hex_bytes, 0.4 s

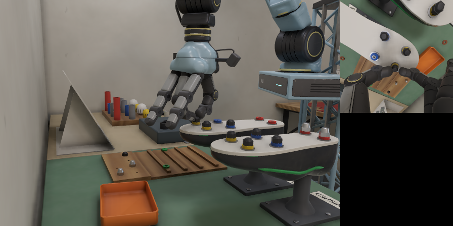R 61 134 672, 0 100 0, -64 0 -77, 13, tips 0 -21 158, 30 125 157, 0 16 160, -30 122 160. Camera 316, 0 18 98, 100 -1 0

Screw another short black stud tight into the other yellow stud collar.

80D8077FF8027FD7EFFFF8008377E68007DA82A8007A07CE8007F380C
